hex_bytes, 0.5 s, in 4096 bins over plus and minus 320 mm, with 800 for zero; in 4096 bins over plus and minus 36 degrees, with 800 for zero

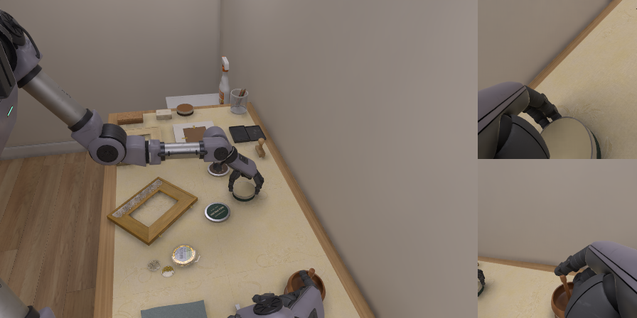R 127 639 372, -32 64 70, 91 0 42, 70, tips 15 -12 123, 26 103 125, 5 43 74, -11 40 66, -27 38 59. L 63 809 846, -1 100 0, -100 -1 -1, 74, tips 15 -2 125, 24 -90 125, 5 -91 125, -12 -43 56, -28 -41 51. Base. Camera 1585, 3 62 78, 100 -5 0

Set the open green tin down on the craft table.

8008008008008008004448008008008008008008008008008008008008008008008017FF7E980080080018A7FB85A8008087B67FF8007B28017FF80780D7FF80780D800800800
